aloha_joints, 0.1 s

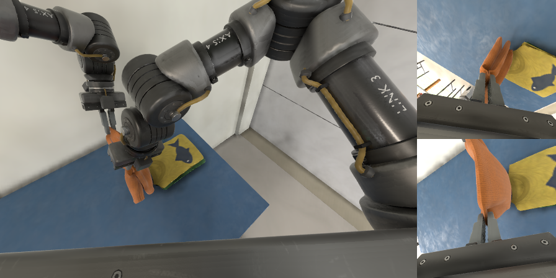R joints 113 -13 -100 111 -46 -7 4, 342 204 1056, 8 51 -85, 56 -73 -38, 7. L joints 121 17 -146 87 -74 57 -1, 476 306 1056, -52 6 -85, 56 -73 -39, 7. Torso joints 758. Base. Head -3 53. Camera 125 -3 1446, 61 -3 -80, -5 -100 0
[2.120, 0.304, -2.542, 1.515, -1.290, 0.993, -0.024, 0.07, 1.970, -0.229, -1.740, 1.932, -0.803, -0.120, 0.063, 0.06, 0.758, 0.000, 0.000, 0.000, -0.052, 0.919]

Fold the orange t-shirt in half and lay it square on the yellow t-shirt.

[2.102, 0.286, -2.521, 1.477, -1.277, 1.001, -0.016, 0.06, 1.974, -0.201, -1.755, 1.944, -0.814, -0.110, 0.039, 0.06, 0.758, 0.000, 0.000, 0.000, -0.052, 0.919]
